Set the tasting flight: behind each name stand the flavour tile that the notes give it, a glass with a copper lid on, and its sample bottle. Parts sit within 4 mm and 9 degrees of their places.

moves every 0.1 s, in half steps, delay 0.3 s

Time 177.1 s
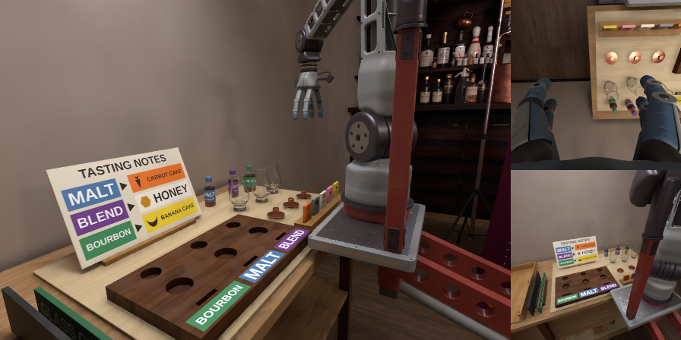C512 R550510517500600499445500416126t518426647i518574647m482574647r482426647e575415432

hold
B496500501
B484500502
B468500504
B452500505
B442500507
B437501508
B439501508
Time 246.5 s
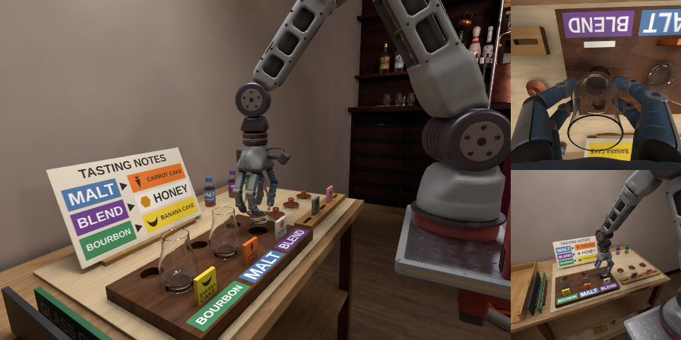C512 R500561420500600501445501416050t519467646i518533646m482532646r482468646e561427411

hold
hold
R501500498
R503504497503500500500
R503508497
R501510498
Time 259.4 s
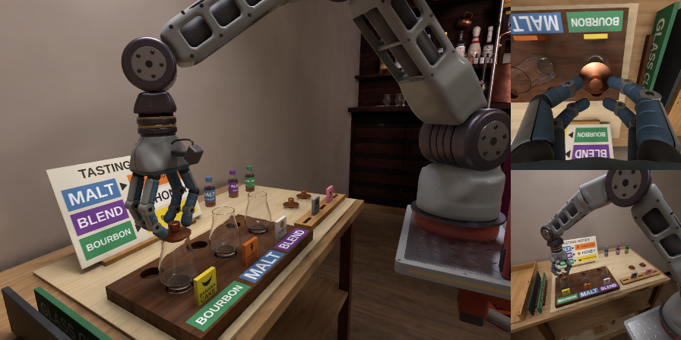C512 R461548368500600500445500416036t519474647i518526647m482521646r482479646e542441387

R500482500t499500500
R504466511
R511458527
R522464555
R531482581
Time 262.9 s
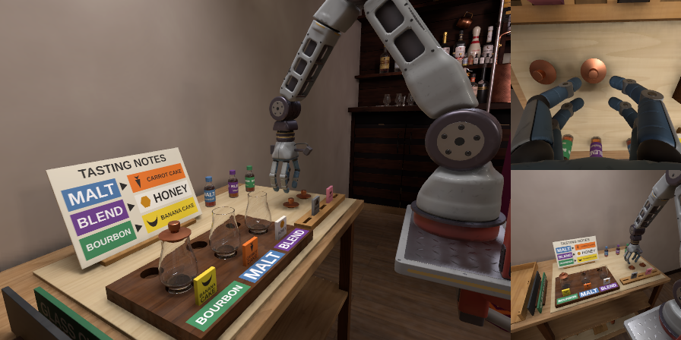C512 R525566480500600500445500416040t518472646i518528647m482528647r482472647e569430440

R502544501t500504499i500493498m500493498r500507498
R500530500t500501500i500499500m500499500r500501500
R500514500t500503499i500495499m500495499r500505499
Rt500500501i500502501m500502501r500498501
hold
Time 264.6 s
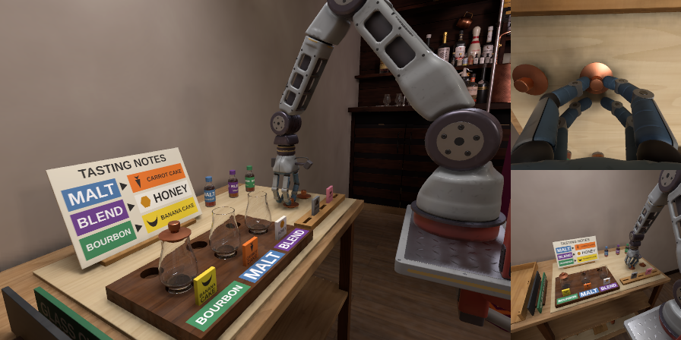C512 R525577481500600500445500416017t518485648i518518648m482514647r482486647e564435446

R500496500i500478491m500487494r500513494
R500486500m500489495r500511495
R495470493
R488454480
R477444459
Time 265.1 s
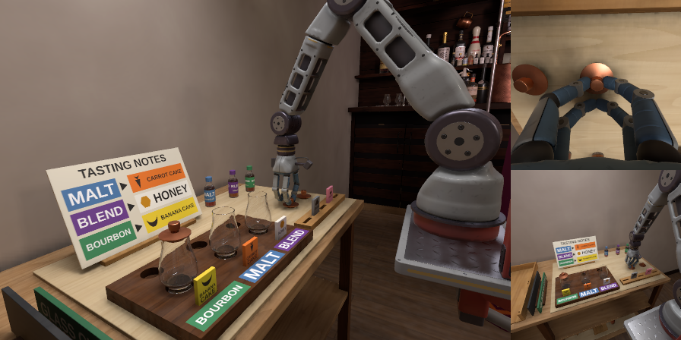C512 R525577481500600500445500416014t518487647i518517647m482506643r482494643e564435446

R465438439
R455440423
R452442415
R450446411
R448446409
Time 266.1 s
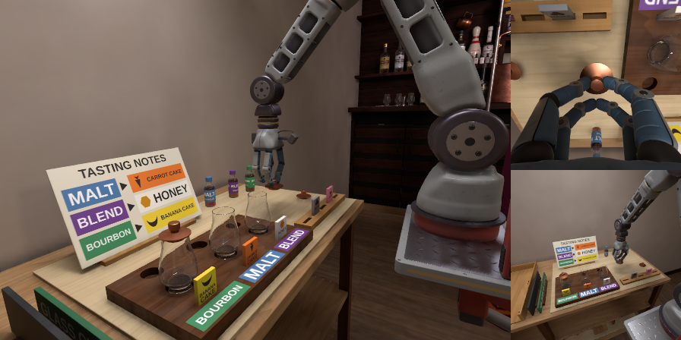C512 R508552452500600500445500416014t518486647i518517647m482506643r482494643e570424423

R448472401
R449480399
R447488398
R449492396
R447496395
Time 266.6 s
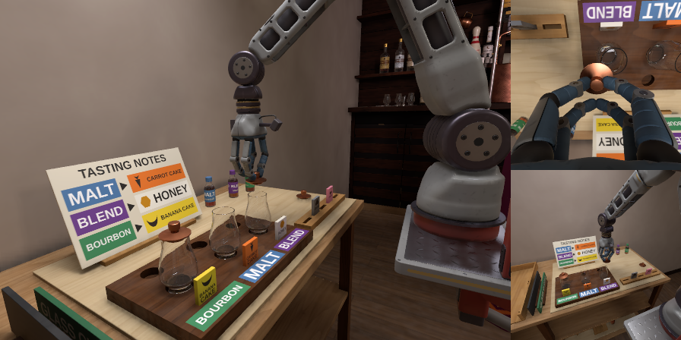C512 R495542429500600501445501416014t518486647i518517647m482506643r482494643e570423412

R451504403
R458514417
R469522440
R484524466
R495520488
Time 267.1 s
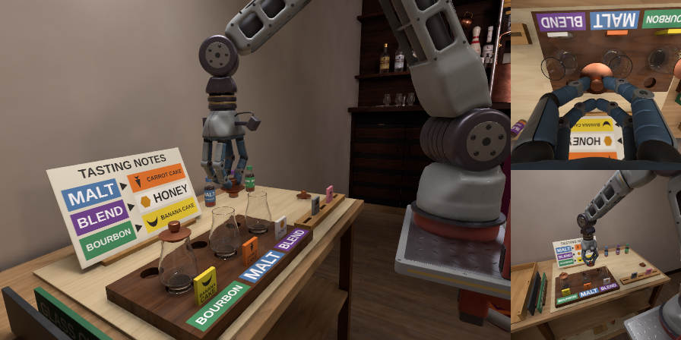C512 R482540403500600501445501416014t518486647i518517647m482506643r482494643e562426403

hold
hold
hold
R500500500
hold
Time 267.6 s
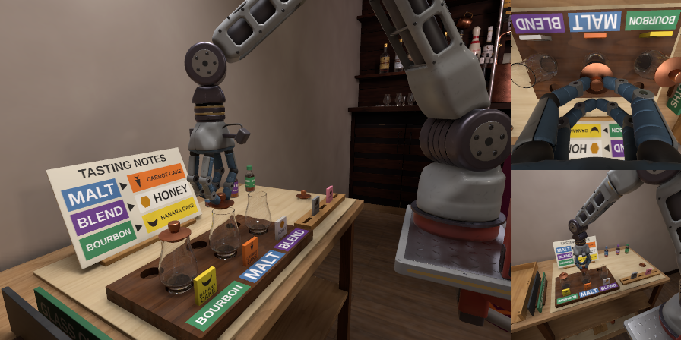C512 R478545395500600501445501416014t518486647i518517647m482506643r482494643e556429400

R503504500
R506506500
R506508500
R503508500
R500510500
R500510500
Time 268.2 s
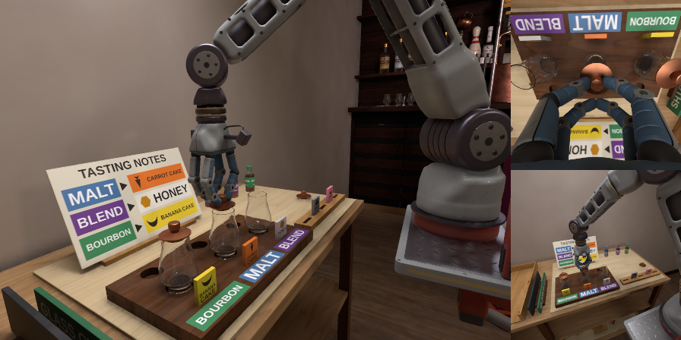C512 R479545395500600500445500416014t518486647i518517647m482506643r482494643e556429400

R500510500
R500508500
R500506500
hold
hold
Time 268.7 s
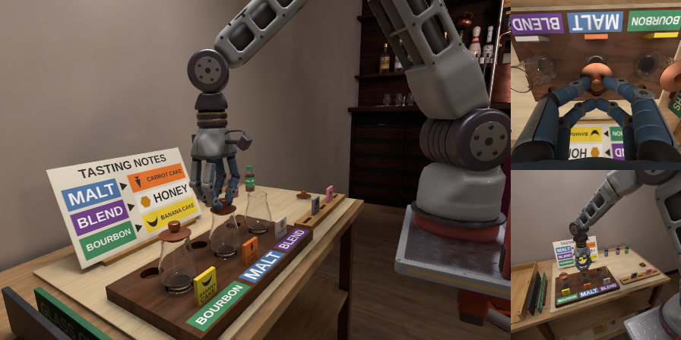C512 R479548395500600500445500416014t518486647i518517647m482506643r482494643e555430400

Rt500512495i500482493m500491496r500508496
Rt500505499i500493498m500497499r500503499
Rt500499500i500501500m500501500r500499500
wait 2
Rt500499500i500501500m500501500r500499500
Rt500497500i500502500m500502500r500498500
Rt500493500i500506500m500509501r500491501
Rt500491500i500510500m500514502r500486502
Rt500490499i500510499m500516502r500484502
Ri500506500m500512502r500488502
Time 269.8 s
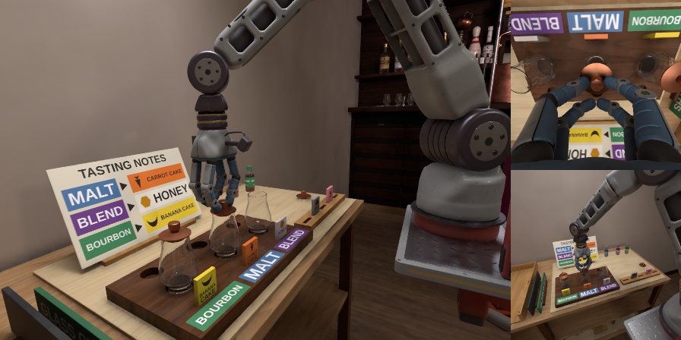C512 R479548395500600500445500416021t518483647i518520647m482509644r482491644e555430400

Rt500497500i500502500m500508501r500492501
R500498500i500499500
R500488500
R502474501
R509462518
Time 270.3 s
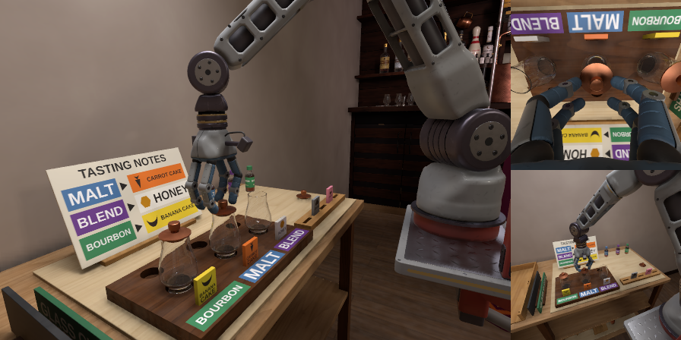C512 R479548395500600500445500416042t518472647i518530647m482526646r482474646e555430400

R520456538
R537470568
R549490588
R557510603
R558516604
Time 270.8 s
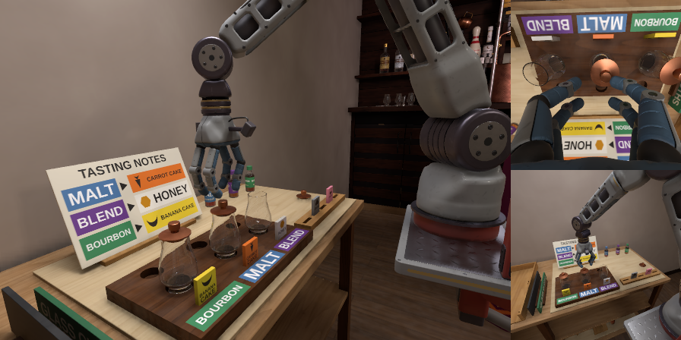C512 R482541400500600500445500416041t518472647i518529646m482528646r482472646e560427401

R557522606
R558524604
R557524603
R557524603
R557528603501502498500
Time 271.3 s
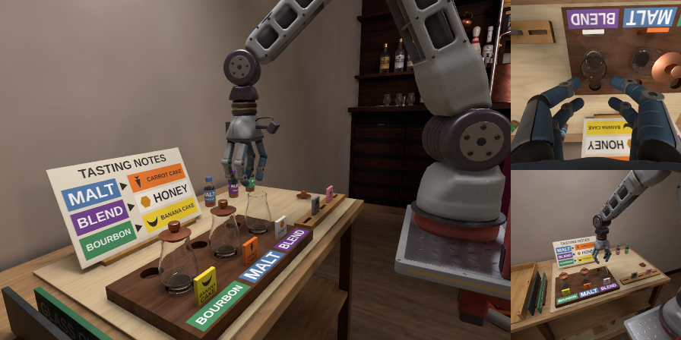C512 R496544425500600500445500416041t518472647i518529646m482528646r482472646e569423410

R557530603
R557530603
R557530603
R558530602
R557530603
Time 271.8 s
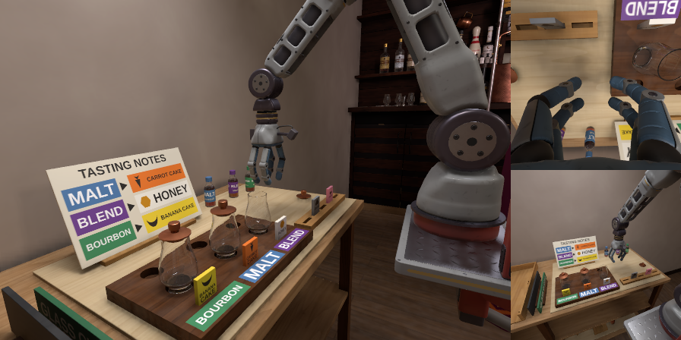C512 R510550450500600499445499417041t518472647i518529646m482528646r482472646e572423420

R557530603
R557530603
R558530602
R557528600
R552528594
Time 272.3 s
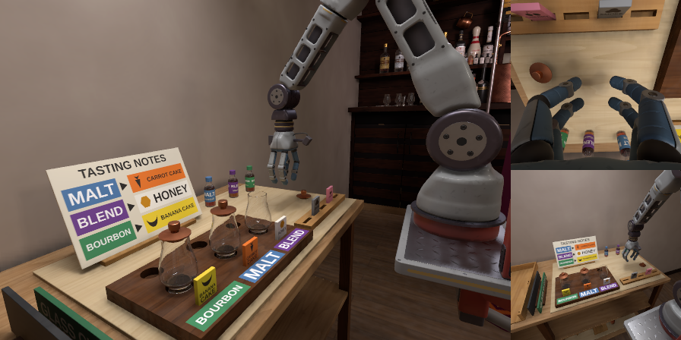C512 R524558476500600499445499417041t518472647i518529646m482528646r482472646e573426433

R547524581
R533518560
R522512539
R510506519
hold
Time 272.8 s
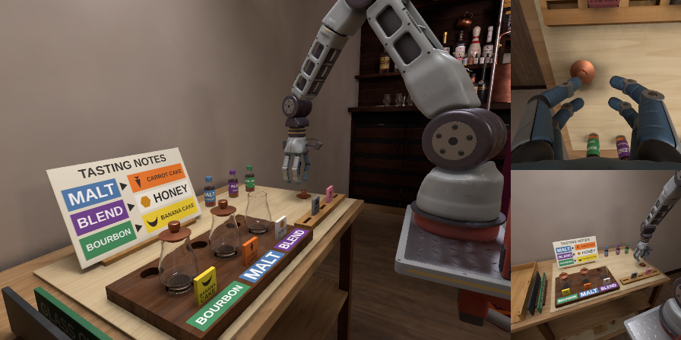C512 R537565498500600499445499417041t518472647i518529646m482528646r482472646e575431448

hold
R499512502t500502500i500499500m500499500r500501500
R499526504t500505500i500495500m500496500r500504500
R500542506t500505500
R502548504i500495500m500496500r500504500
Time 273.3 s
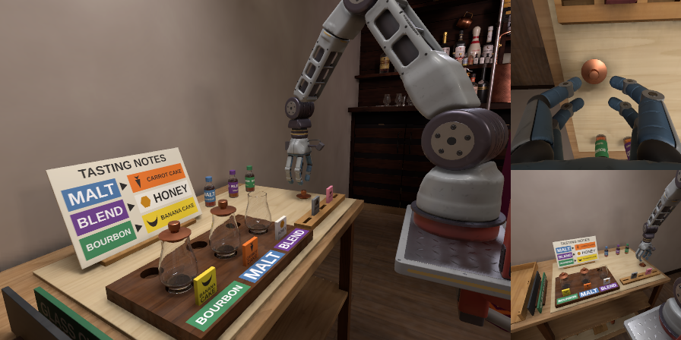C512 R539566502500600500445500417041t518472647i518529646m482528646r482472646e576432451

R502544501t500504499i500495499m500495499r500505499
R500530500t500501500i500499500m500499500r500501500
R500514500
hold
Rt500499500
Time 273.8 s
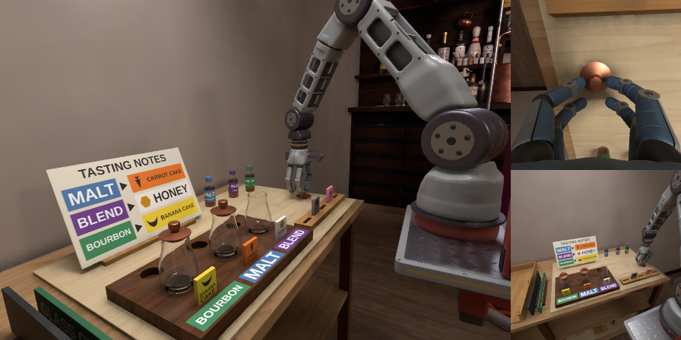C512 R539575503500600499445500417029t518478647i518523646m482523646r482477646e572437457

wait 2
Rt500504500i500497500m500497500r500503500
Rt500505500i500496500m500496500r500504500
Rt500505500i500496500m500496500
Rt500505500i500496500m500496500r500504500
Rt500505500i500496500m500496500r500504500
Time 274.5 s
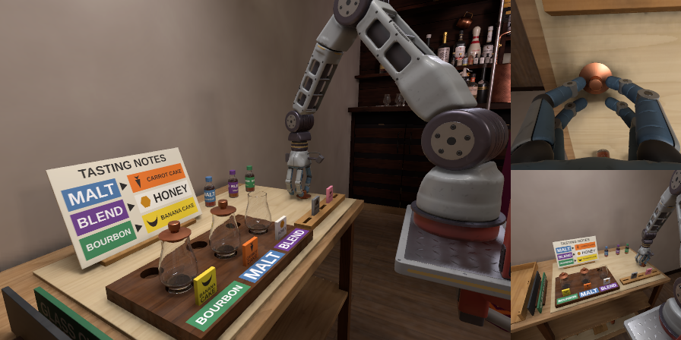C512 R539577503500600500445500417026t518479647i518521646m482521646r482479646e572438458

Rt500505500i500496500m500496500r500504500
Rt500499500i500501500m500496500r500504500
Rt500499499m500496500r500504500
Rm500496500r500504500
Rt500502499i500498499m500499500r500501500
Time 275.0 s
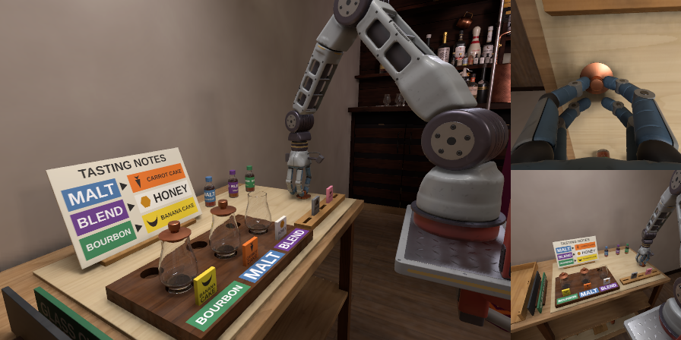C512 R539577503500600500445500417017t518485647i518518647m482515646r482484646e572438458

Rt500508498i500490497m500493497r500507497
Rt500512496i500483494m500487494r500513494
Rt500514494i500479492m500484492r500516492
hold
R500494500t500514494i500480492m500489495r500511495
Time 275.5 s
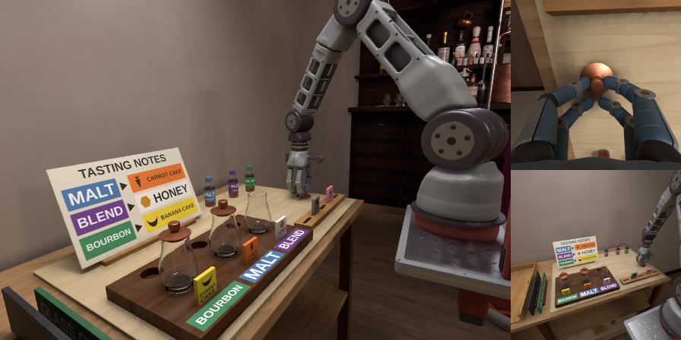C512 R539577503500600500445500417016t518486646i518518646m482509645r482491645e572438458

R500484500
R495470490
R487458478
R475448455
R464446431
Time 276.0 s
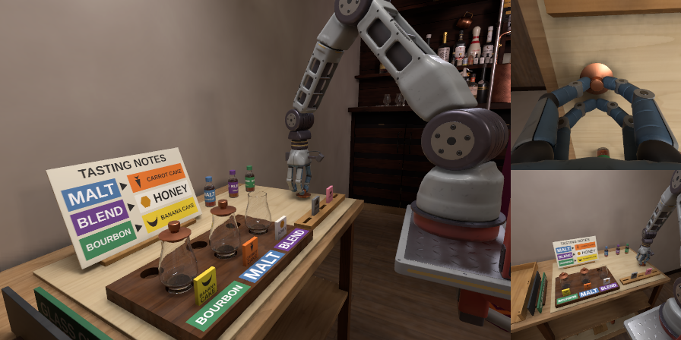C512 R539575503500600500445500417014t518486646i518517646m482506643r482494643e572437457

R454450412
R449456402
R448460401
R446460400
R449462399
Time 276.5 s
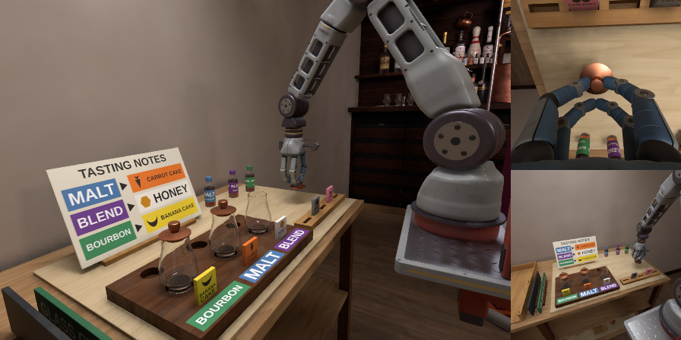C512 R531563488500600500445500417014t518487646i518517646m482506643r482494643e574430444

R447462398
R447462398
R446462400
R446462400
R446464400
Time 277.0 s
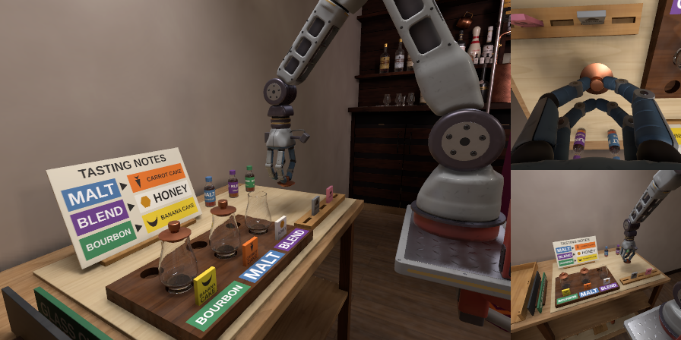C512 R518553463500600500445501417014t518487646i518517646m482506643r482494643e574424428

R447466398
R447468398
R451476403
R456490416
R468504439
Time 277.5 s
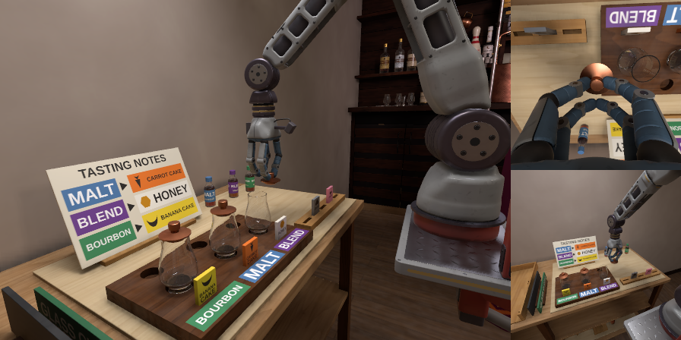C512 R505544438500600501445501417014t518487646i518517646m482506643r482494643e574422416

R482516466
R493518486499498502500
hold
hold
hold
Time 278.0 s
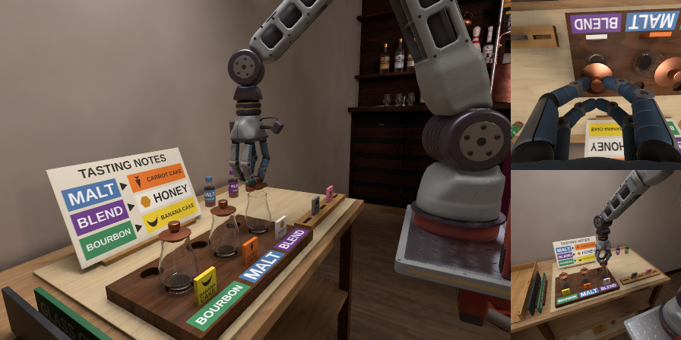C512 R497544422500600501445501417014t518487646i518517646m482506643r482494643e570423410

hold
R502504501
R503508500
R503510500
R503508500
R502508501
R500510500
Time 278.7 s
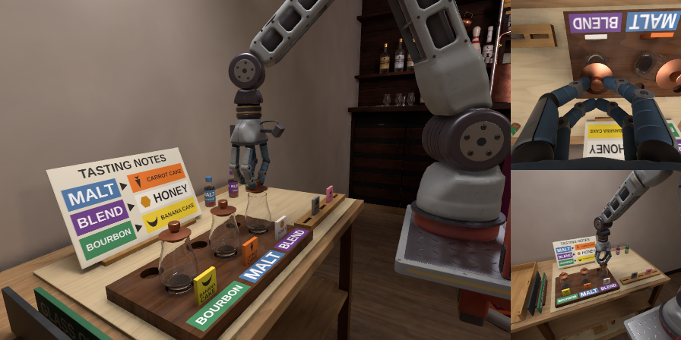C512 R497545422500600500445500416014t518487646i518517646m482506643r482494643e569423410

R500510500
R500508500
R500504500
hold
hold
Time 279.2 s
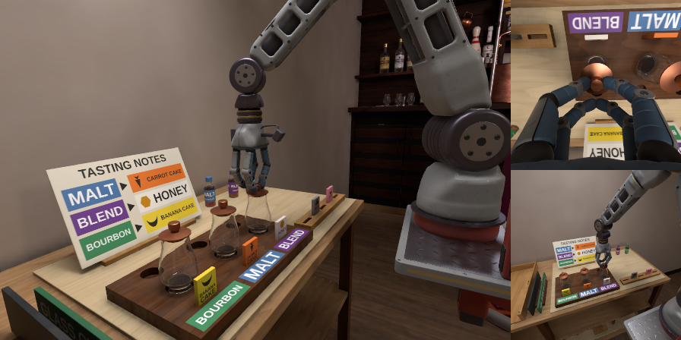C512 R497548422500600500445500416014t518487646i518517646m482506643r482494643e568424410

Rt500510496i500485494m500492496r500508496
Rt500504499i500495499m500497499r500503499
Rt500499500i500501500m500501500r500499500
hold
Rt500499500m500501500r500499500
Ri500500499
Rt500497500i500503500m500503500r500497500
Rt500493500i500507500m500510501r500490501
Rt500490500i500510500m500515502r500485502
Rt500489500i500511500m500518502r500483502
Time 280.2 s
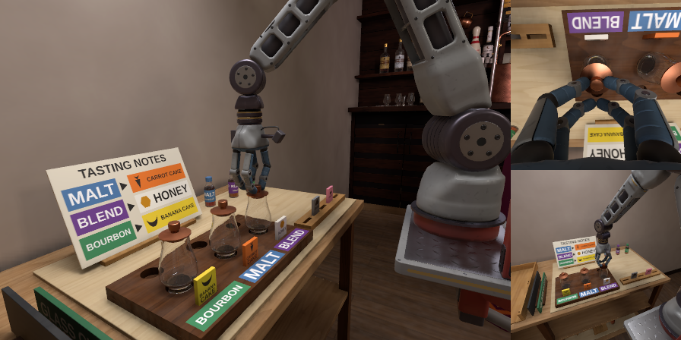C512 R497548422500600500445500416019t518484647i518519646m482508644r482492644e568424410

Ri500507500r500487502
Ri500503500m500508501r500492501
Ri500499500
Rr500498500
R500498500m500501500
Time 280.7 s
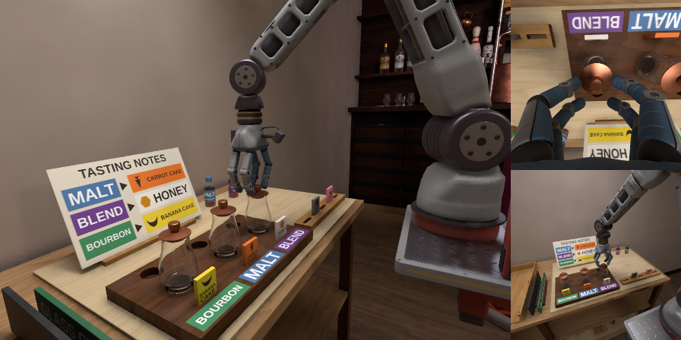C512 R497548422500600500445500416043t518472647i518530646m482525646r482475646e568424410

R500486500
R499472504
R497460526500492500500
R495458553500484500500
R490470586500476500500
R489488609501474498500
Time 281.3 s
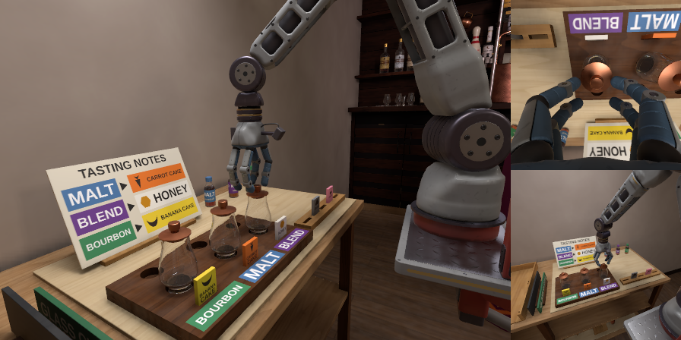C512 R497546422500600500445500416043t518470647i518530646m482529646r482471646e569423410

R490502623501474498500
R492508624500474500500
R492510624500474500500
R490512623503474500500
R490510623503476500500
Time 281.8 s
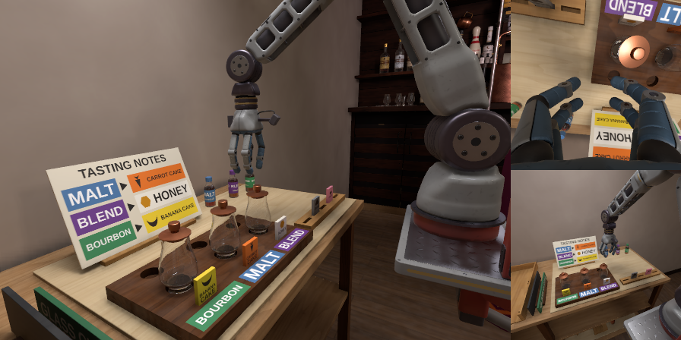C512 R495540443500600500462500408043t518470647i518530646m482529646r482471646e569424418

R492510624502476501500
R492510624502476501500
R490512623502476501500
R492512621501476498500
R492512621501474498500
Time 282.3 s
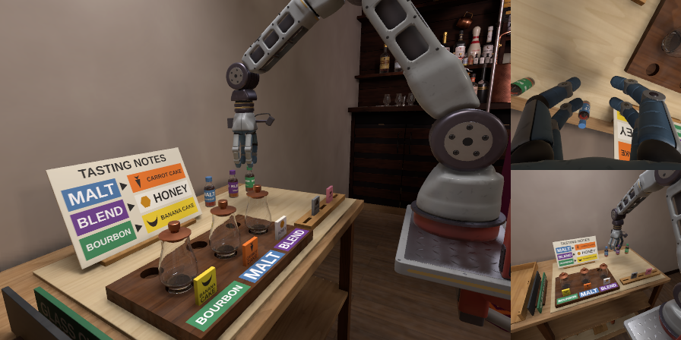C512 R493542474500600499483499401043t518470647i518530646m482529646r482471646e562431433

R492510621503474500500
R492512621502476501500
R494510613502478501500
R493510599502480501500
R495506571502486501500
